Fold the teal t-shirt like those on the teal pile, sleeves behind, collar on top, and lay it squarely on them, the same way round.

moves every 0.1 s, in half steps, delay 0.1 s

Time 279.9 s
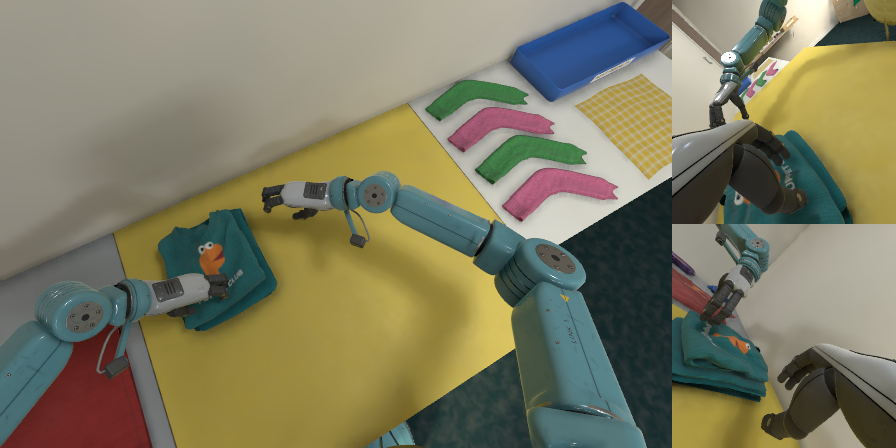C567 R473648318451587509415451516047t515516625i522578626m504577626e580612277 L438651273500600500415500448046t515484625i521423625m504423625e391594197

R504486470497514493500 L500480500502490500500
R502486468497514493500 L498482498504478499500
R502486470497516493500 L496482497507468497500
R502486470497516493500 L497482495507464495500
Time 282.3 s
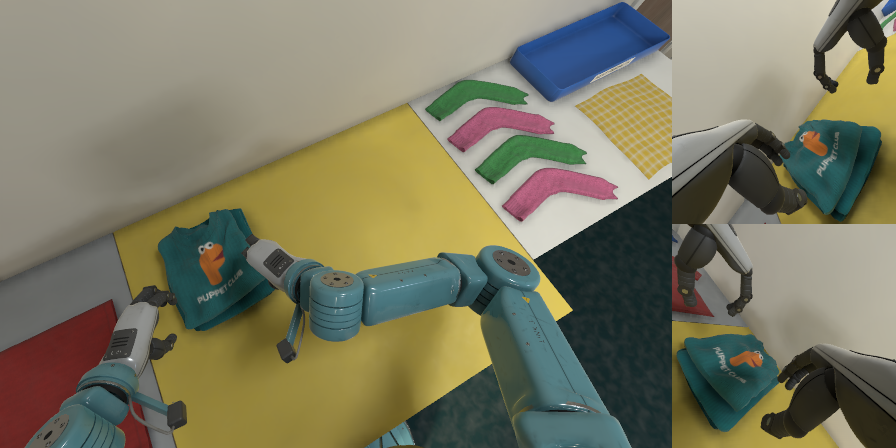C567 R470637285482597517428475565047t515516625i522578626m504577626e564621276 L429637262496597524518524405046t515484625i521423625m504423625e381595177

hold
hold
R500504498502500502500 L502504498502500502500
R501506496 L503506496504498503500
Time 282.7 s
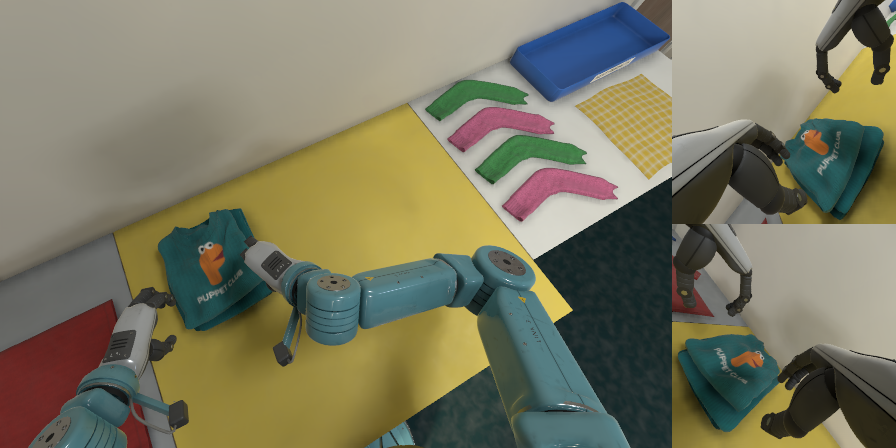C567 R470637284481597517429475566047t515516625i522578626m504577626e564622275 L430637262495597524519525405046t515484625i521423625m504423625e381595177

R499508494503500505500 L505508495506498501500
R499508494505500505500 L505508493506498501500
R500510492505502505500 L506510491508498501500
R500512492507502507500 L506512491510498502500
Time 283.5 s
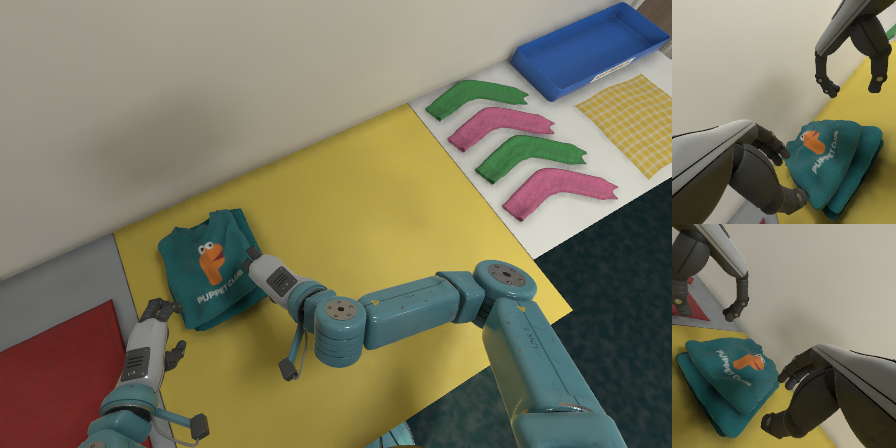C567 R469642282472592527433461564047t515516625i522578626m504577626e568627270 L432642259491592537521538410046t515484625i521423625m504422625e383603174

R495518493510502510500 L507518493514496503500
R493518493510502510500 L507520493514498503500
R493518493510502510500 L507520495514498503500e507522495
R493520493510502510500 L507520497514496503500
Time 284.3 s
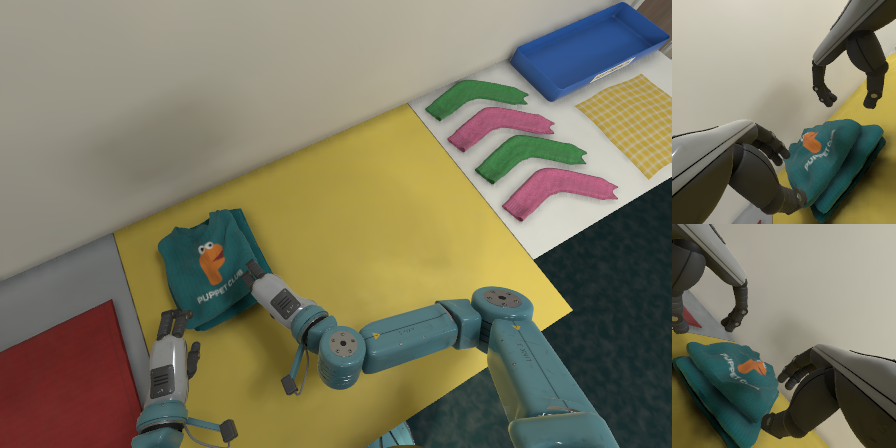C567 R465650279460582541443442558047t515516625i522578626m504577626e570636261 L435651259484583554522556421046t515484625i521423625m504422625e387614171

R488520500509502508500e498510487 L503520505514498503500
R488518500509502508500 L503520505514498503500
R487516502509502508500 L503520507511498504500
R487516502507500507500 L501518506509498504500
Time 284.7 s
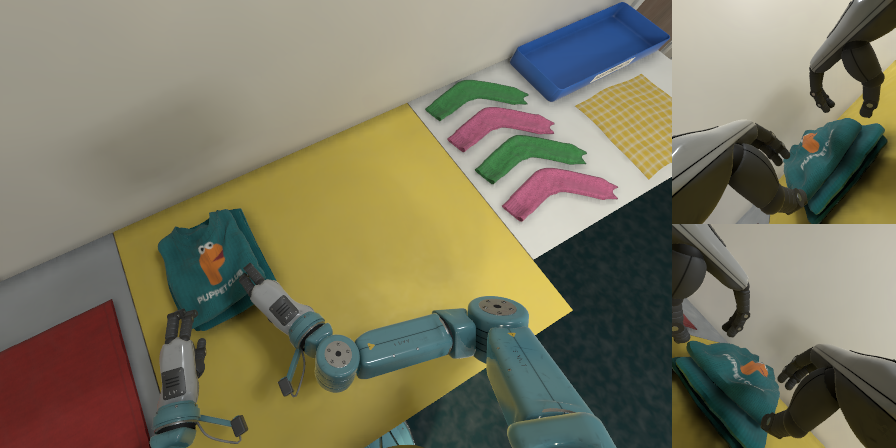C567 R462653280456577547447436555047t515516625i522578626m504577626e569638258 L435655260482577561522564426046t515484625i521423625m504422625e390619171

R489514504507500507500 L501516506510498502500
R489514502507502507500 L501516506510498502500
R489512502505502505500 L501514506507500503500
R491510502504500503500 L501512506506500503500
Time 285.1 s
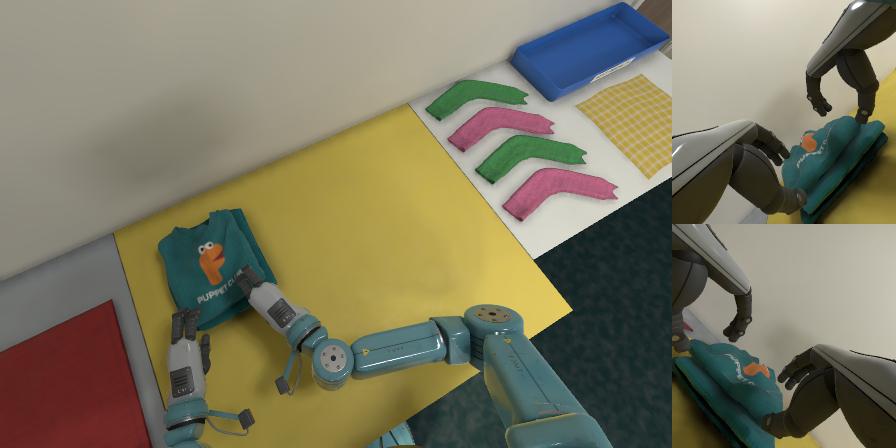C567 R460656280453573550450431553047t515516625i522578626m504577626e568641255 L435657261480573566521569430046t515484625i521423625m504422625e392622171

R493508503504500503500 L501510506506500501500
R494506501503500505500 L501508504
R496504501 L500502502502500500500
hold
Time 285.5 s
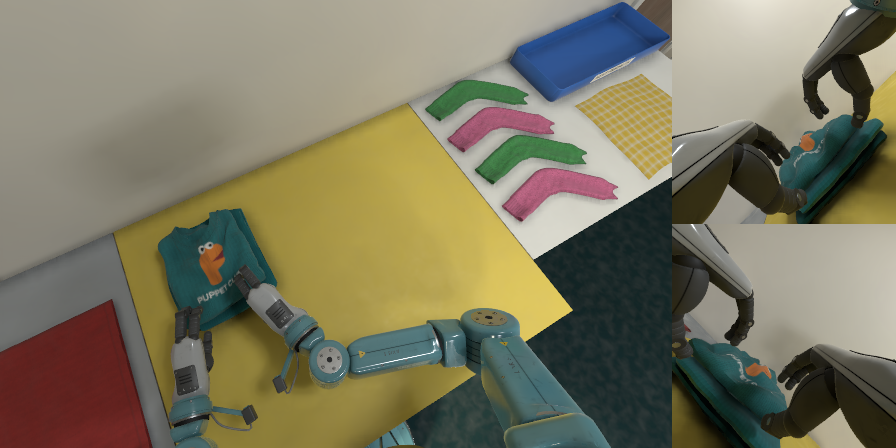C567 R459657281451571551452429551047t515516625i522578626m504577626e567641254 L435659262479571568521571432046t515484625i521423625m504422625e393624171

hold
hold
R500504502 L500502502
R497508504 L497504506
R497512506 L497506507
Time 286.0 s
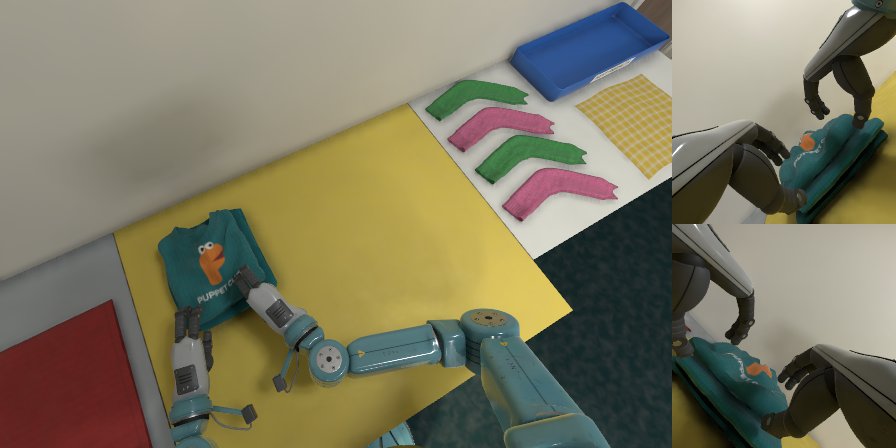C567 R458658281451571551452429551047t515516625i522578626m504577626e567641254 L435659263479571568521571432046t515484625i521423625m504422625e393624171

R495514507 L496506509e502498511
R494512509 L496504511e502496513
R492506513 L493502513
R490502512 L496502511
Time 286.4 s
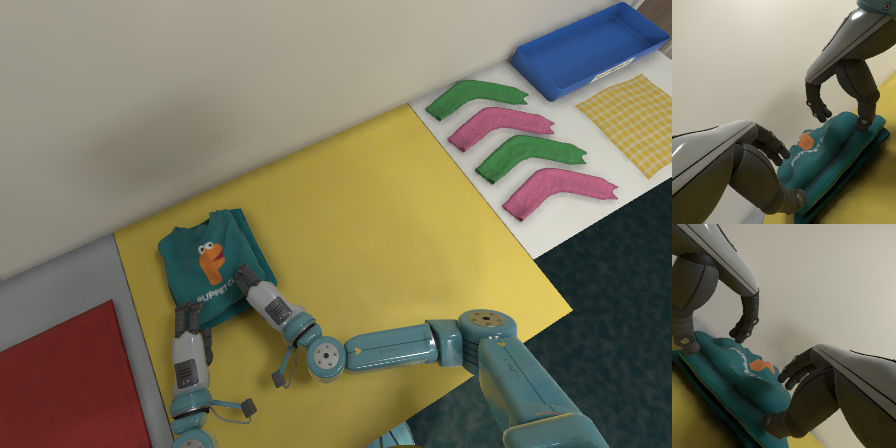C567 R457660284451571551452429551047t515516625i522578626m504577626e566642254 L434660265479571567521571432046t515484625i521423625m504422625e393623173

R490502512 L496502511
R492502511 L496500511
R494500509 L498500510
L499500504
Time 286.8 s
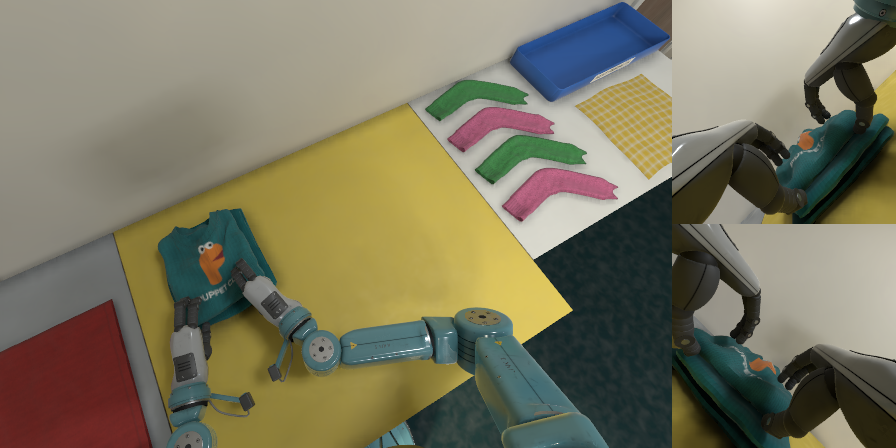C567 R455660285451571551452429551047t515516625i522578626m504577626e564642255 L433660267479571568521571432046t515484624i521423625m504422625e393623174

Rt501500500
R500500502t501500499
hold
hold
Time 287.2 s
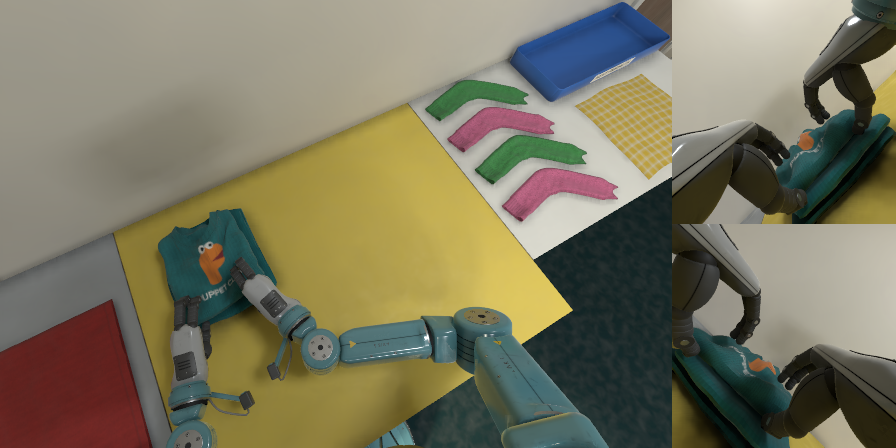C567 R455660286451571551452429551047t515516624i522578626m504577626e564641255 L433660267479571568521571432046t515484624i521423625m504422625e393623174

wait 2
Rt500500501
Rt500503501i499496500m500496500 Lt500496500i500503500m500503500
R500502500t500505501i499494500m500495500 L500502502t500494500i500505500m500505500
R500504500t500505500i500494500m500495500
R498504500t500505500i500493500m500494500 L500504502t500495500i500505500m500505500
R498504502t500505500i500493500m500494500 Lt500495500i500504500m500504500
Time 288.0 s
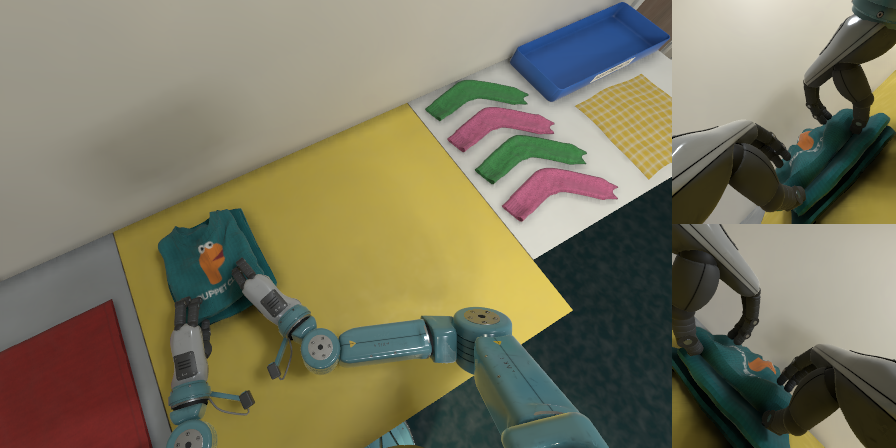C567 R455661286451571551452429551037t516520625i521572626m504572626e564642255 L433660268479571568521571432037t515479625i521427625m504427625e393623174

R500504502t500505500i500493500m500494500 L500504500i500505500m500505500
Rt499505500i500493500m500494500 L500504500t500495500i500505500m500505500
R500504500t499506500i500493500m500494500 L500504502t500495500i500505500m500504500
R500504502t500506500i500493500m500494500 L500504502t500495500i500505500m500505500
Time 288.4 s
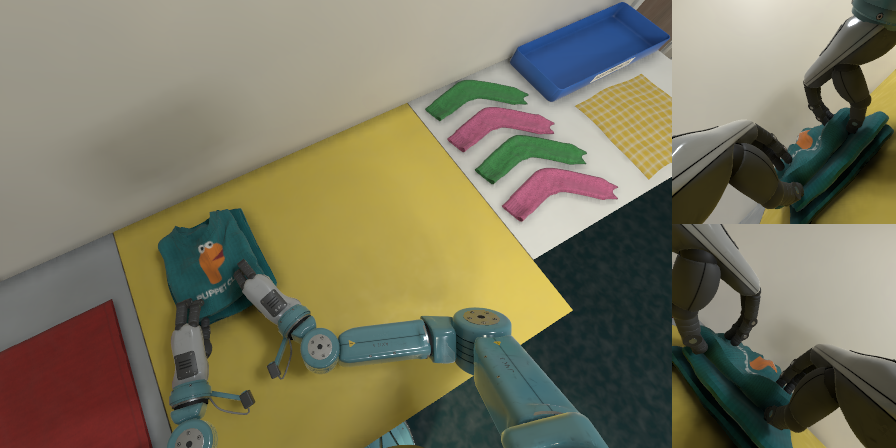C567 R455662286451571551452429551021t515527625i521562626m504564626e564642255 L433661268479571568521571432024t515473625i521434625m504434625e394624174

R500504502t500506500i500493500m500494500 L500504500t500495500i500505500m500505500
R500504502t500506499i500493499m500494499 L500504500t500495500i500505500m500505500
Rt500507499i500492499m500494499 Lt500495500i500505500m500505500
R500504500i500493499m500494500 L500504500t500494500i500505500m500505500
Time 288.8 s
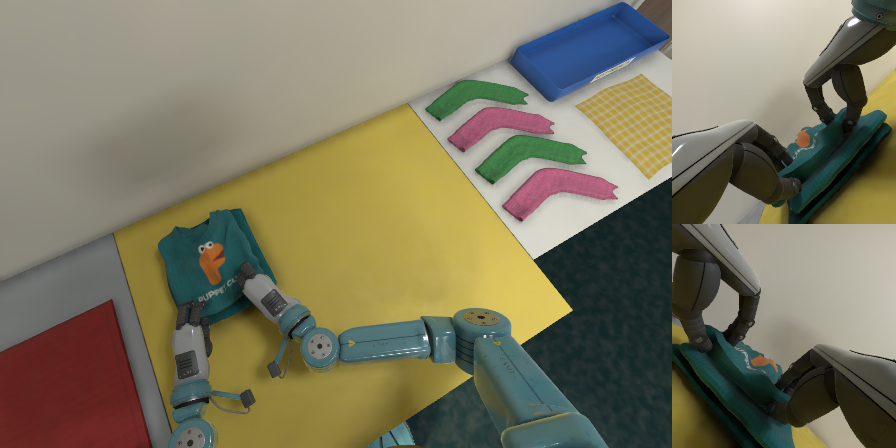C567 R455662286451571551452429551010t515532625i521555626m504558625e564642254 L433662268479571568521571432014t515468625i521439625m504439625e394624174

R502504498t500506500i500493499m500495500 L500506498t500494500i500505500m500505500
R502506498t500501499i500493498m500494499 Lt500494500i500506500m500505500
R502504498i500496499m500493499 L500504498t500493500i500506500m500505500
R502504498m500493499 Lt500492499i500508499m500506500
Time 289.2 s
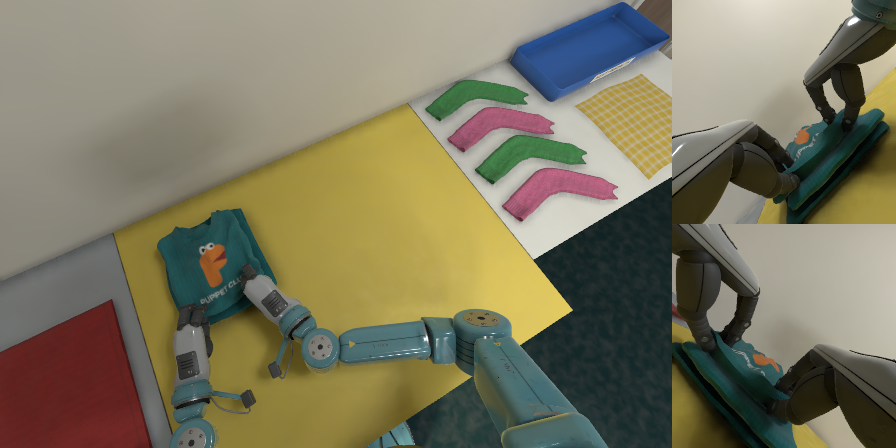C567 R455663286451571551452429551007t515530625i522551626m504553626e564642254 L433663268479571568521571432005t516464626i521444626m504444626e394624173

Rt500507499i499497499m500499499 L498502498t499494499i500509498m500507499
R500502500t500513497i499492497m500498497 Lt499495498i499506498m500508498
Rt501519495i498488495m501496496 Lt500490497i499507498m500504498
Rt501521494i498487495m501494497 Lt501483495i499510497m501505497
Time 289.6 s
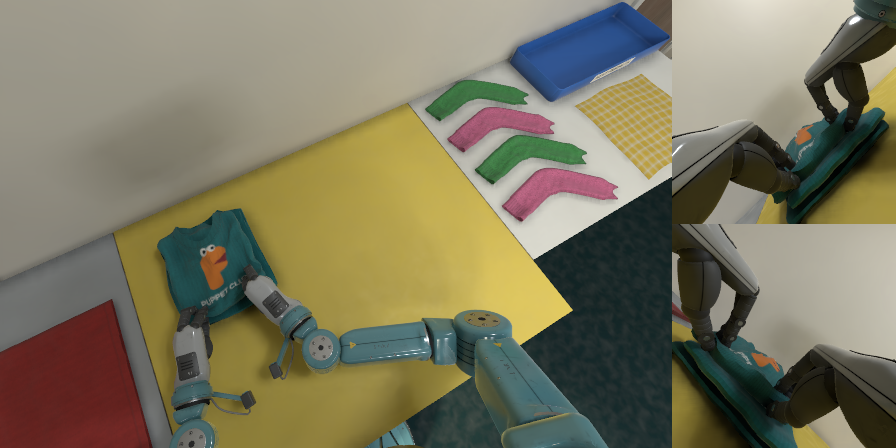C567 R456663286451571551452429551005t515531625i521550626m504552625e564642254 L433663267479571568521571432003t515465626i522446627m503448627e394624173

Lt501477493i498514495m501506496
Lt501476492i498515494m501508496
Ri499486494m500494497
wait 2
Rm500494497
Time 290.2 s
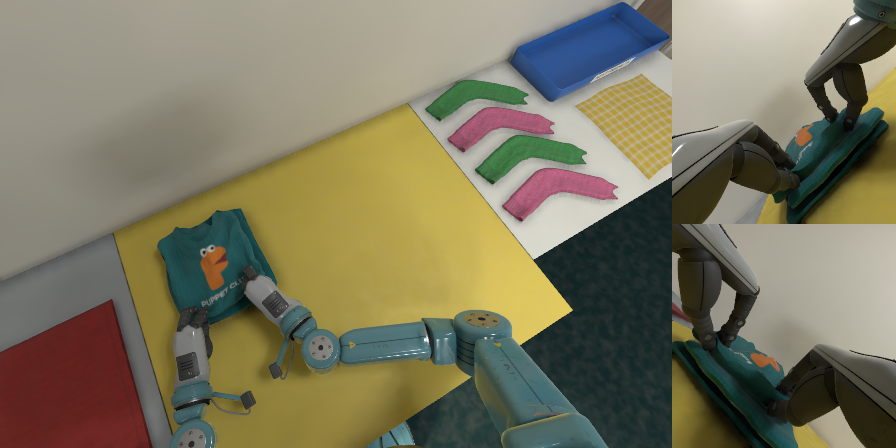C567 R456663286451571551452429551004t514532625i518551626m504551625e564642254 L433663267479571568521571432002t515464626i522447626m504447627e394624173

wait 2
R500496500 L500496500
R502492498498500498500 L500492500
R504488499e502492511 L500488502498498500500
R505486497 L500486502
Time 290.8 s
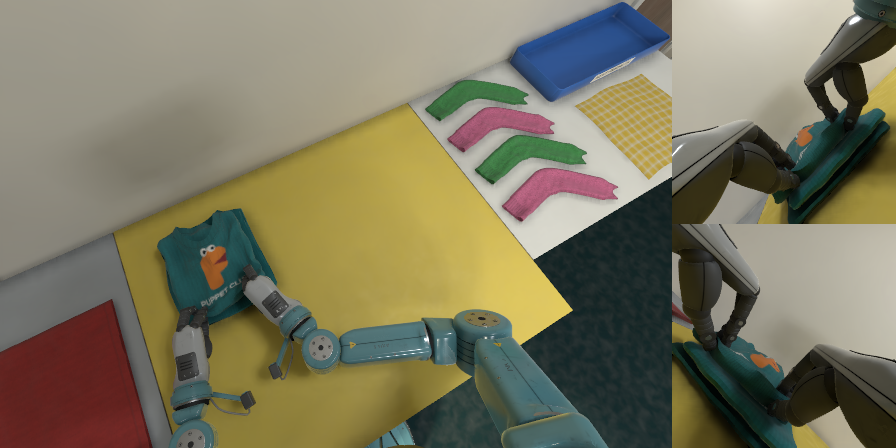C567 R456662285452571551451430552004t514532625i518551626m504551625e565641255 L433662267479571567521571432002t515464626i522447626m504447627e394624173

R505482497498500498500 L502482502496500499500
R505480497496500497500 L500480500
R502476498496500497500 L500476502496500497500e489482506
R502476498496500497500 L497474504496500497500
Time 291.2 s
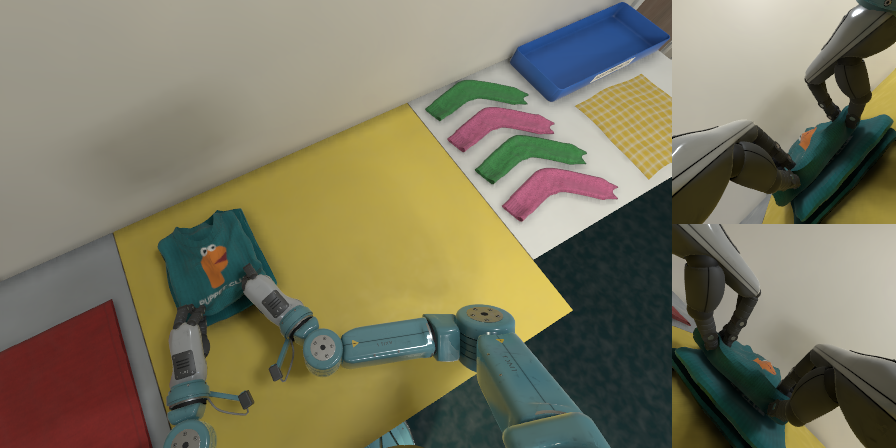C567 R457658285453573549450432553004t514532625i518551626m504551625e565640256 L433657267480573565522568430002t515464626i522447626m504447627e392621174

R504474501496502497500 L497474504494500499500
R504472501496500497500 L497474504494500499500
R502472502497500495500 L497472504494500499500
R502474502495500495500 L497472506494500499500
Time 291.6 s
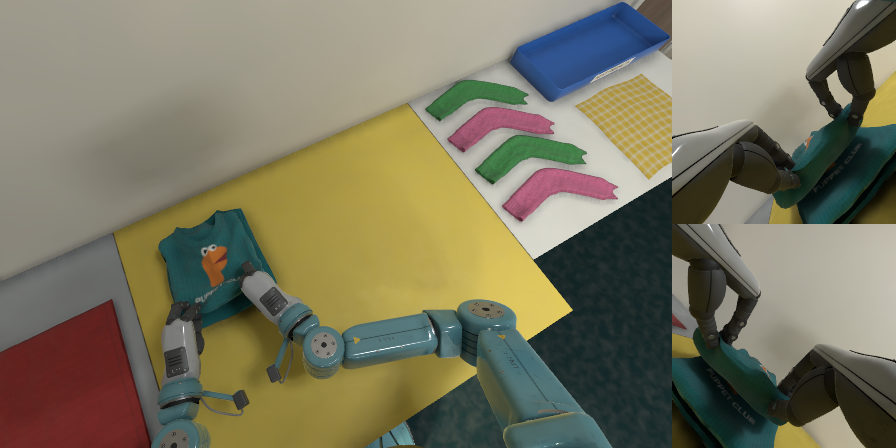C567 R458653285455575548448434555004t514532625i518551626m504551625e565638259 L432653268480575563523566428002t515464626i522447626m504447627e391618175

R502472502495500495500 L497472507494500499500
R501472504495500495500 L497472507494500497500
R499474506495500495500 L497474507493500497500
R499474506495500495500e490484521 L497476507492500499500e491476515
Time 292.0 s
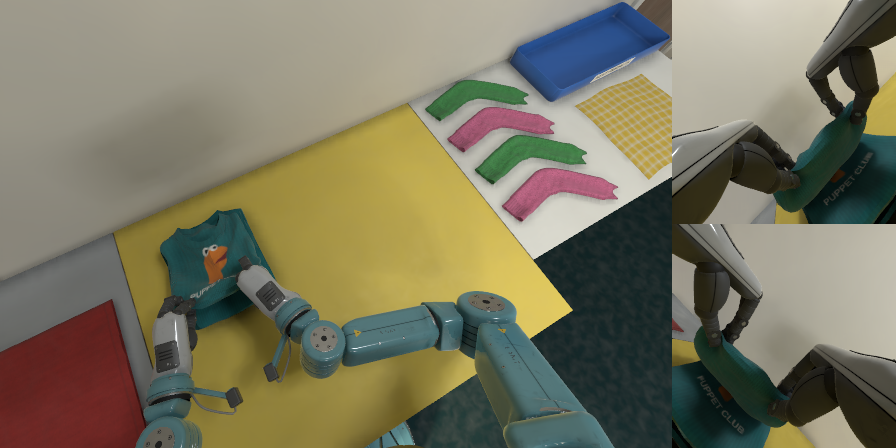C567 R458647286458579545446438557004t514532625i518551626m504551625e563636262 L432647269482579559524562425002t515464626i522447626m504447627e389615177

R499476506495500495500e490484521 L496476509494500499500
R499478506495500495500e491486517 L496478509494500499500
R499478506e491490515 L496480509494500499500
R499480506496500497500 L497482507494500499500
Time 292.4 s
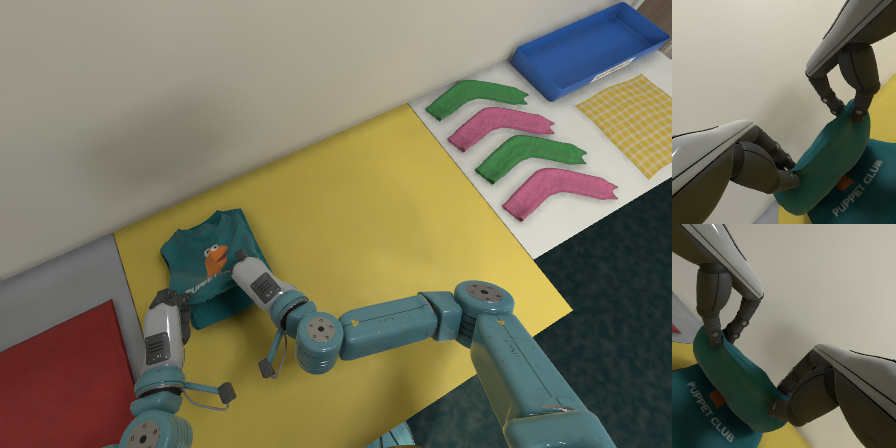C567 R458643287460582542444442559004t514531625i518551625m504551625e561633266 L431642271482582555524558422002t515464626i522447626m504447627e388610180

R499484508496500497500 L497484507
R497484506496500497500 L497486507496500497500
R499488506 L497490506
R499492504498500498500 L497492504498500500500
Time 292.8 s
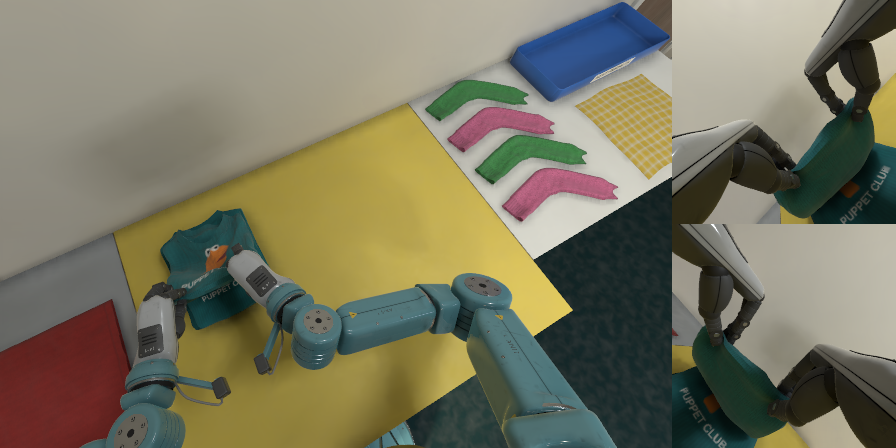C567 R457639288462583540443445561004t514531625i518551625m504551625e560632268 L430639273484584553525555420002t515464626i522447626m504447627e387608181

R499496504 L498494502
hold
hold
hold
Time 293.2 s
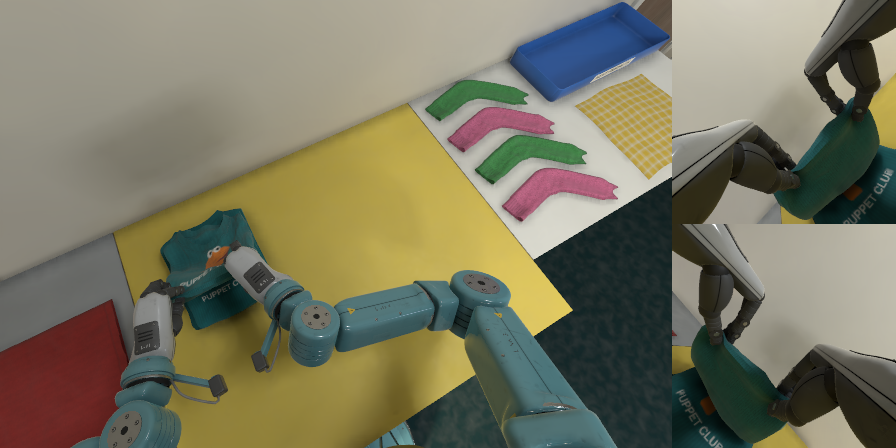C567 R457638288463584540442446561004t514531625i518551625m504551625e559631268 L430638273484584552525555420002t515464626i522447626m504447627e387608181

L500502500
hold
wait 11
R500496502 L498496502
R499490504 L497490504
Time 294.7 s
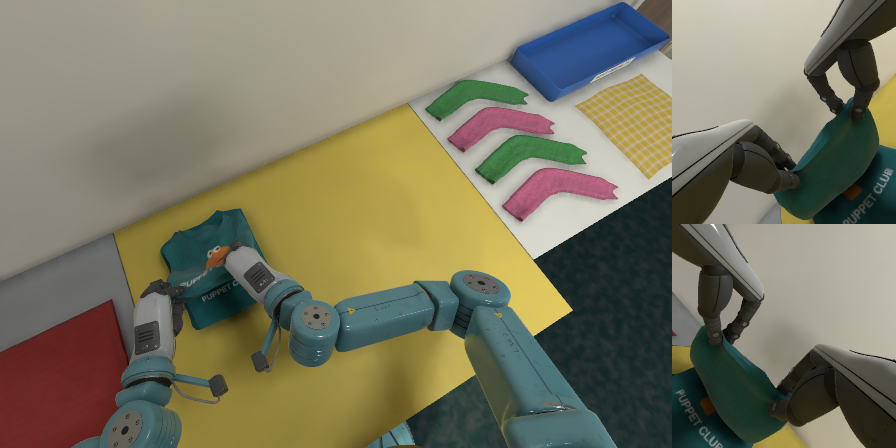C567 R457638289463584540442446561004t514531625i518551625m504551625e559631268 L430638273484584552525555420002t515464626i522447626m504447627e387608181

R497486506498500498500 L497486506498500500500
R497484507 L497484507
R496480509 L494480509498500500500
R494478511498500500500 L494478511496500499500
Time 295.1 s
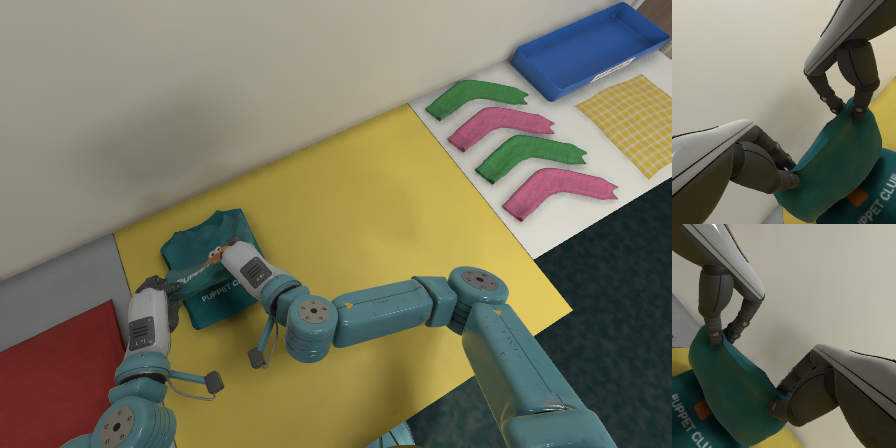C567 R456635290463585539442447561004t514531625i518551625m504551625e557630270 L429635275484584551525554419002t515464626i522447626m504447627e387606182

R492476513496500497500 L493476513
R491474515 L491474515498500500500e496476509
R491472515498500498500 L491472517498500500500
R491472517498500498500 L491472517496500499500
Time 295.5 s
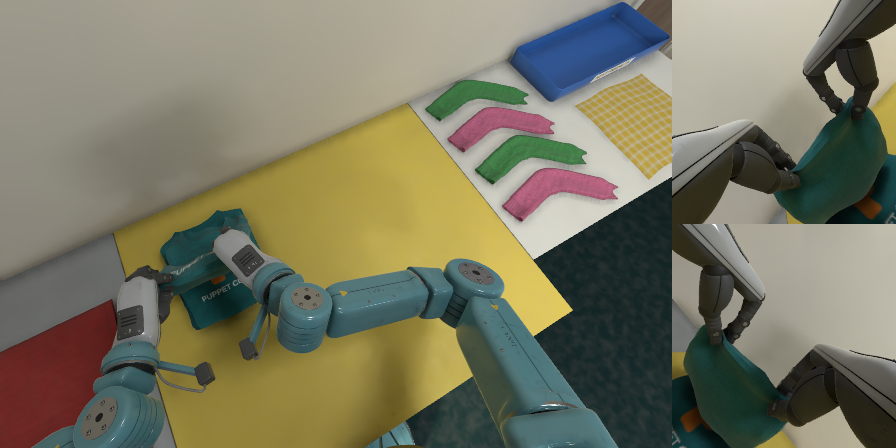C567 R454629293465586537441449562004t514531625i518551625m504551625e554626273 L427629278484586549525552418002t515464626i522447626m504447627e386601185

R490474519498500498500 L490474519
R490474521498500498500 L488472520496500497500
R490474521498500498500 L488474520
R488474520498500500500 L488474520498500500500
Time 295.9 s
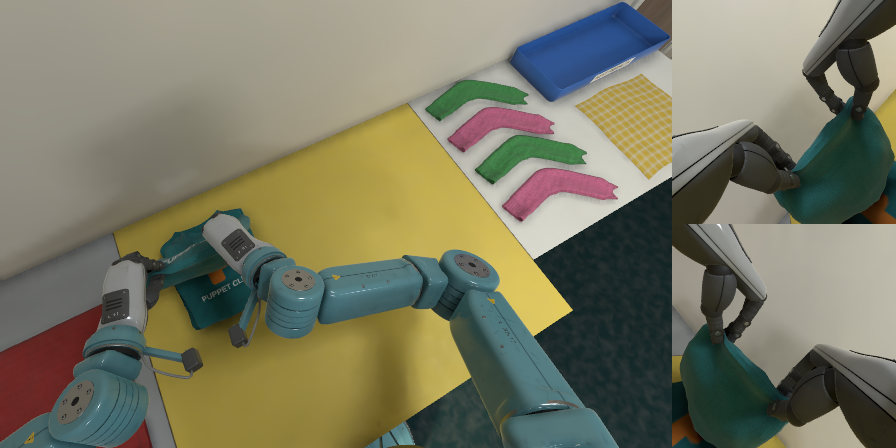C567 R452623297467587536440451563004t514531625i518550625m504550625e550623275 L425623282486587547526549417002t515464626i522447626m504447627e386597187

R488476520498500500500 L488478520
R488478520e487478514 L488478520498500500500
R490480521498500498500 L488480520
R490482521 L490480519
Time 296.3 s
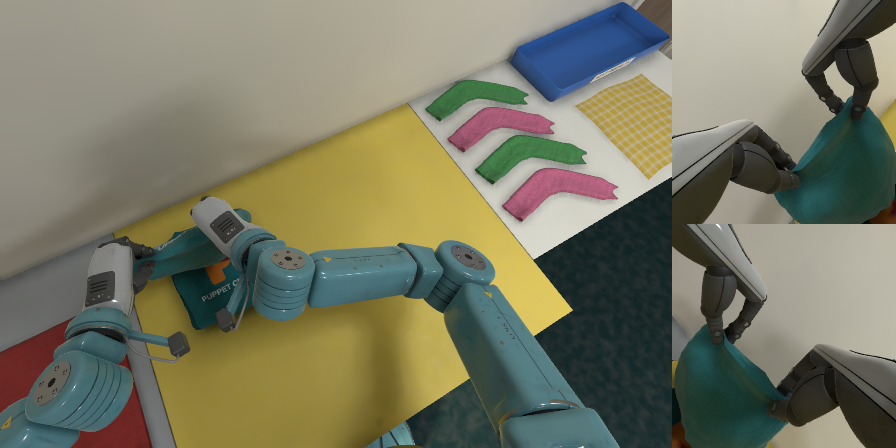C567 R450619302468588535440452564004t514531625i518550625m504550625e547619278 L423619287486588546526548416002t515464626i522447626m504447627e386594189

R491484517498500500500 L491484517498500500500e500482508
R491486515 L491488515e500482508
R493488513 L492490513
R496492509 L494492509
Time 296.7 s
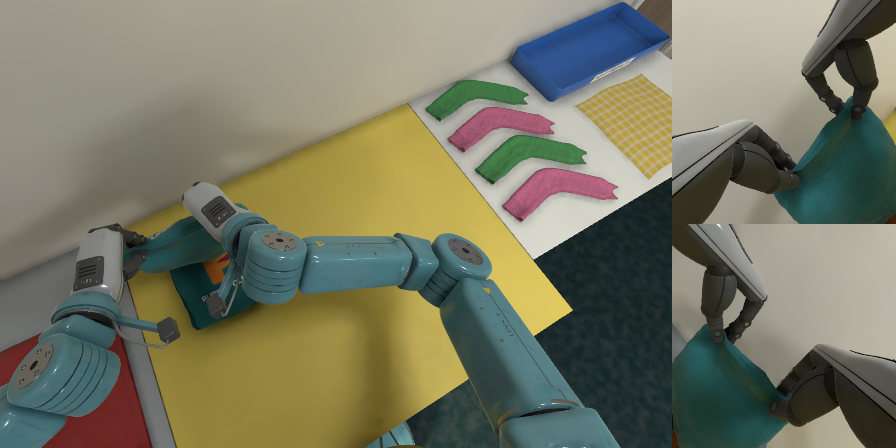C567 R448616304468588534440453564004t514531625i518550625m504550625e545616279 L421616289486588545526547416002t515464626i522447626m504447627e387591191

hold
R500498502
hold
hold
hold
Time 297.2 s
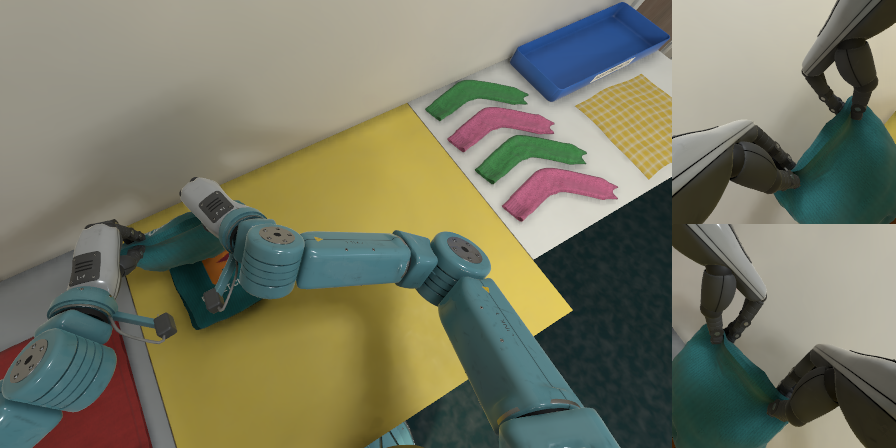C567 R448616305467588534440453564004t514531625i518550625m504550625e545616279 L421616290486588545526547416002t515464626i522447626m504447627e387591191

hold
hold
hold
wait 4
R500496502 L500496502
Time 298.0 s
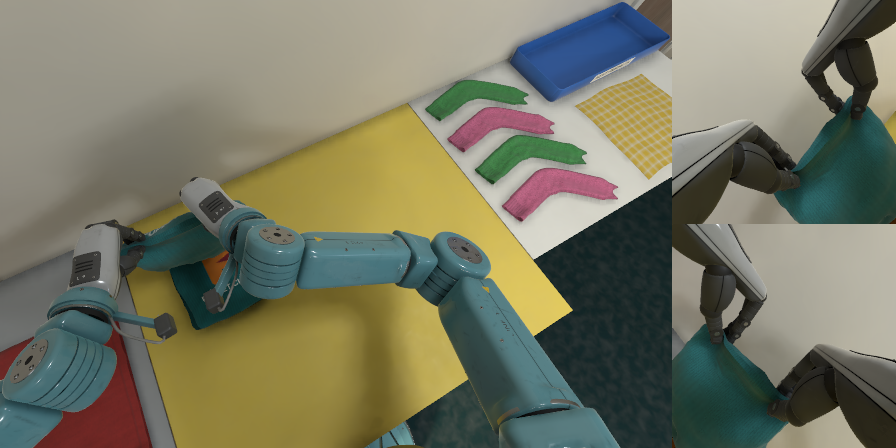C567 R448616305467588534440453564004t514531625i518550625m504550625e545616279 L421616290486588545526547416002t515464626i522447626m504447627e387591191

R499492504 L497490504
R497486504 L497486506
R497484506 L497484506
R497482507 L497482507
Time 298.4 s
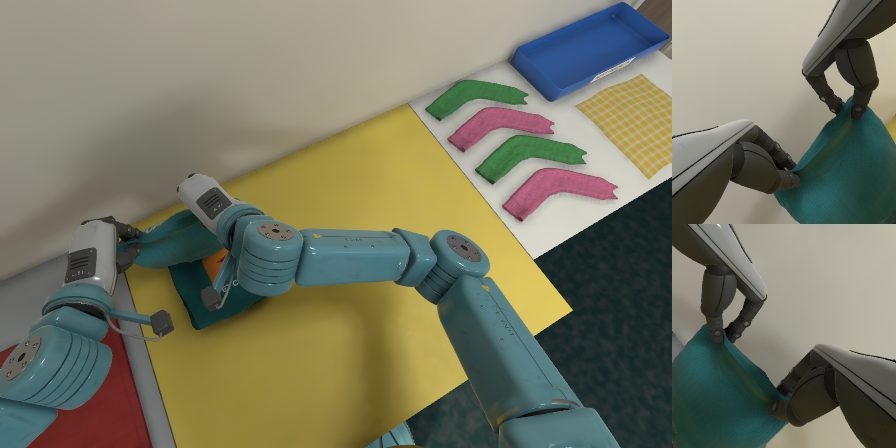C567 R447613306467588534440453564004t514531625i518550625m504550625e544615280 L420613291486588545526547416002t515464626i522447626m504447627e387590191

R494480509 L494482509
R494480511 L494482511
R493484513 L492484513
R493488515 L491488515
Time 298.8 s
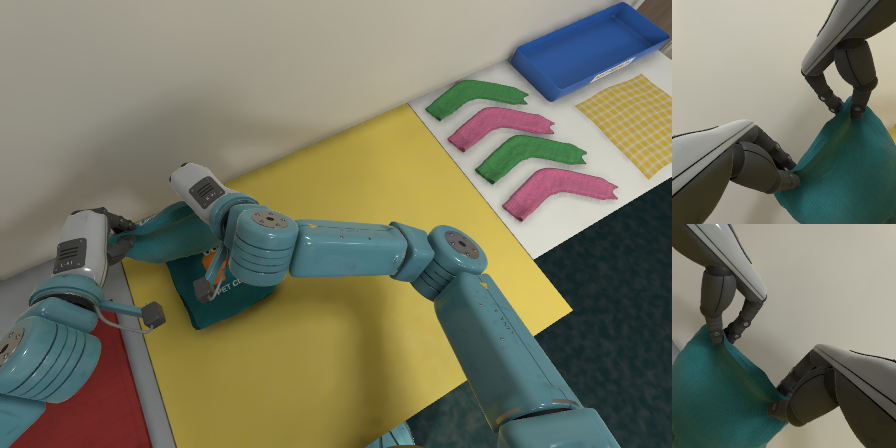C567 R446610308467588534440453564004t514531625i518550625m504550625e542612281 L419610293486588545526547416002t515464626i522447626m504447627e387588193

R491492515 L491492515
R491496517 L491494517
R490496519502500500500 L490496519502500500500
R490496519 L488496518
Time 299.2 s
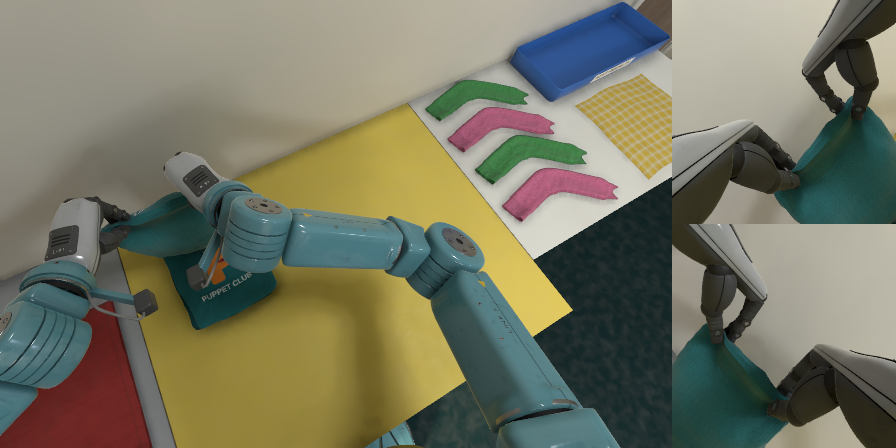C567 R444608312467588535440452564004t514531625i518550625m504550625e540611281 L417608297486588545527548416002t515464626i522447626m504447627e388587194

R490496519502500502500 L488498518502500500500
R488496520 L488498520
R490498521 L488498520502500502500
R490498521502500500500 L488498518e503492505
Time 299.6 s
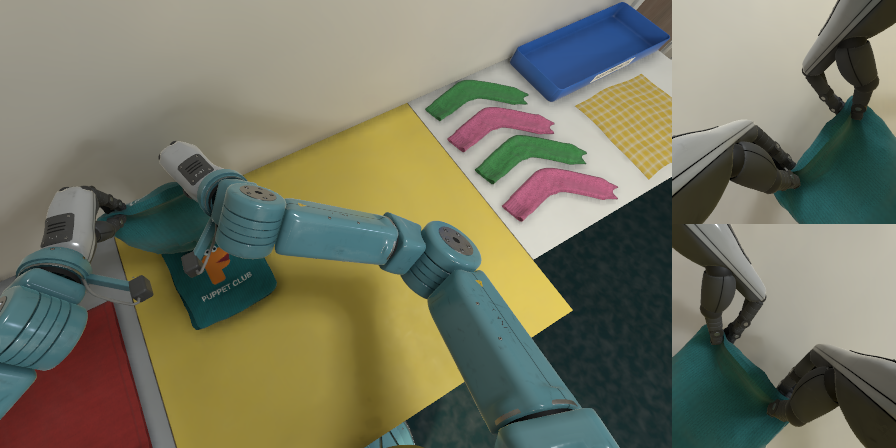C567 R441608317467587535440451564004t514531625i518550625m504550625e538610281 L414608301485587546526549417002t515464626i522447626m504447627e389587196

R490498519 L491498517502500500500
R491500517502500502500 L491498517
R493500515 L491500515502500500500
R494500511 L493500513
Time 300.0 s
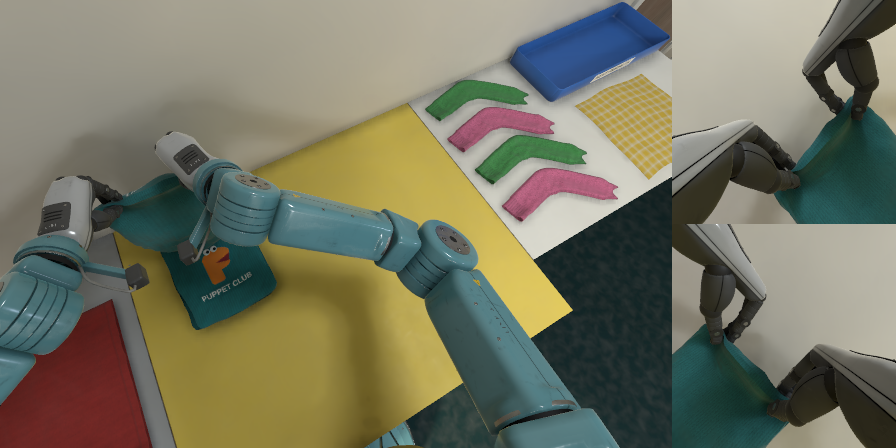C567 R439608320466587536441450563004t514531625i518550625m504550625e537609281 L413608305485587547526550417002t515464626i522447626m504447627e390586197

R494498509 L494500509
hold
hold
hold
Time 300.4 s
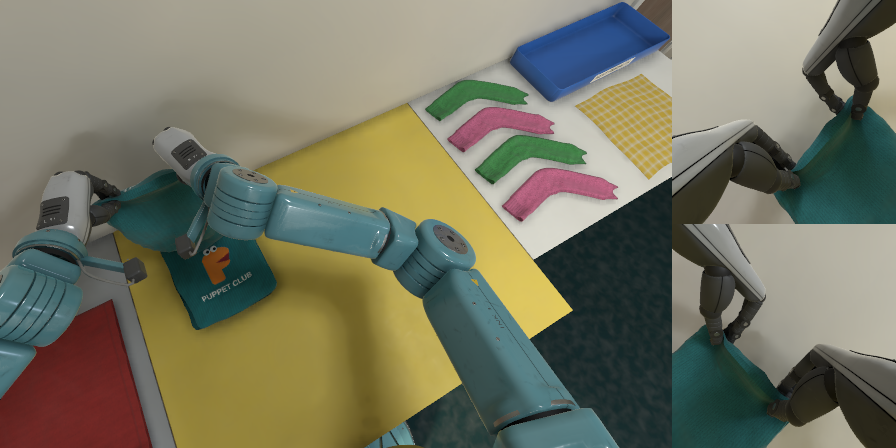C567 R439608321466587536441450563004t514531625i518550625m504550625e536608281 L412608306485587548526550417002t515464626i522447626m504447627e391586198

hold
hold
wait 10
R499500504502500500500 L497500504
R497500507 L497500507502500500500
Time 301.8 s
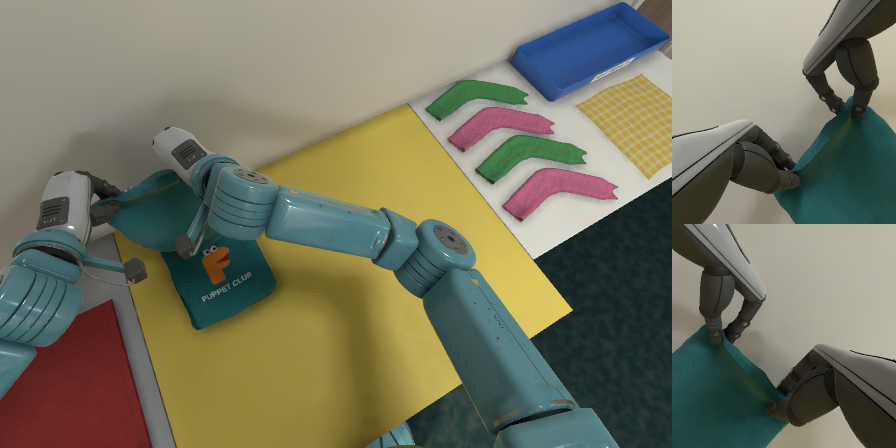C567 R439608321466586537441450563004t514531625i518550625m504550625e536608281 L412608306485587548526550417002t515464626i522447626m504447627e391586198

R494500511502500502500 L494498511
R493498513502500502500 L492500513504500501500
R491500517502500502500 L491498517
R490500519504500503500 L488500518504500503500
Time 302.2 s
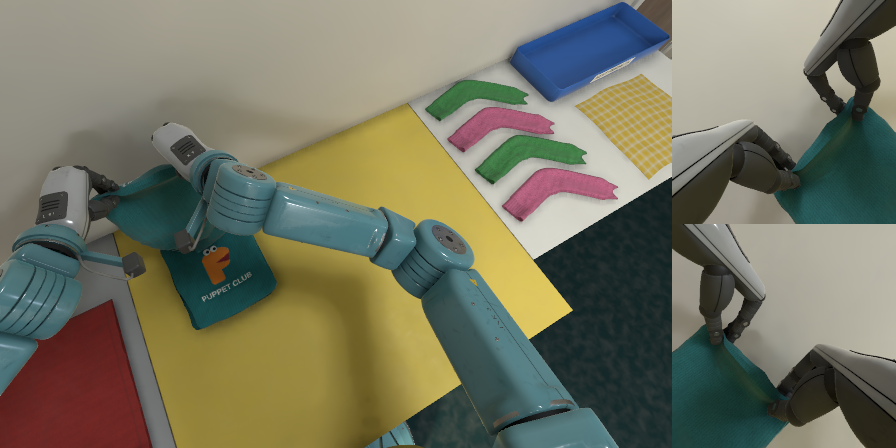C567 R437608324464586538441448562004t514531625i518550625m504550625e535608281 L410607309485586550526552418002t515464626i522447626m504447627e392587199

R490500519504500503500 L488500518504500503500
R490500521504500503500 L488500518506500501500
R488500520504500503500e495492503 L488500520506500501500
R490500521504500503500 L490502521
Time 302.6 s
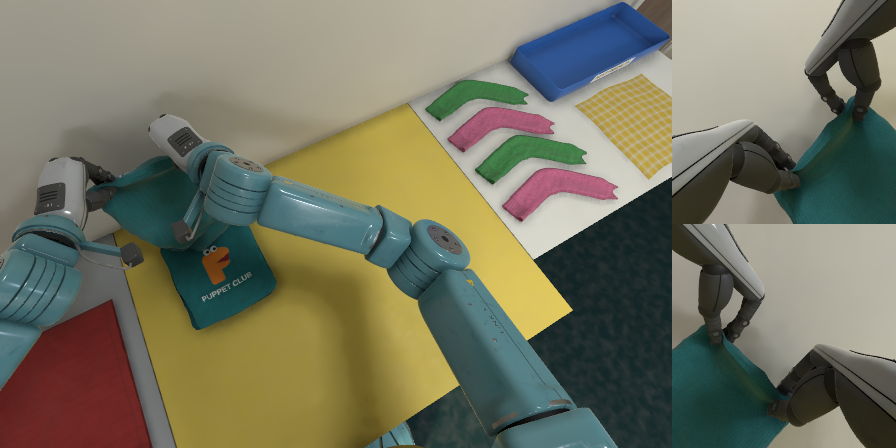C567 R434608329463584540443445561004t514531625i518550625m504550625e534607281 L407607314484583553525555420002t515464626i522447626m504447627e393588201

R490502519504500503500 L490502519504500503500
R491502517503500505500 L491502517506500503500
R493504515503500505500 L491506515
R493508513504500503500 L492506513504500501500
